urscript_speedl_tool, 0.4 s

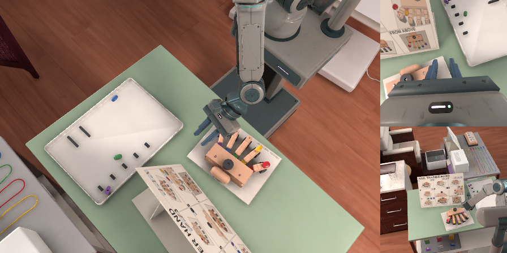R 99 958 386, -55 75 -36, -54 0 84, 29. Base. Camera 1904, 6 91 40, 100 -7 0

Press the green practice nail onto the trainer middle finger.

speedl(in_tool([0.159, 0.115, 0.143, -0.14, -0.12, 0.17]), a=5)
rq_move(188)
set_base([0.000, 0.000, 0.000])
